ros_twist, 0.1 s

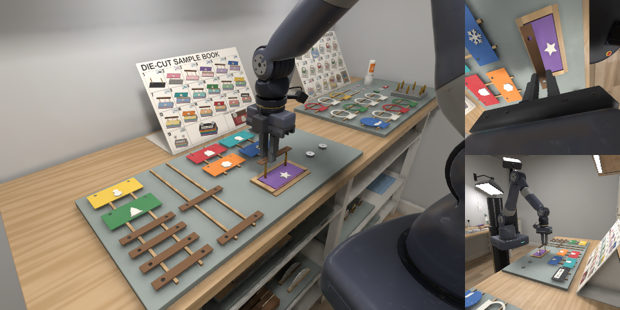R 451 108 90, 1 0 -100, -93 -35 -1, 17. Base. Camera -64 402 428, 81 -31 -50, -37 -93 -2

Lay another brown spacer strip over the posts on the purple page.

twist: {linear: {x: 0.010, y: -0.025, z: -0.003}, angular: {x: 0.00, y: 0.00, z: 0.00}}
gripper: {position: 0.013}
cmd_vel: {linear: {x: 0.000, y: 0.000}, angular: {z: 0.00}}
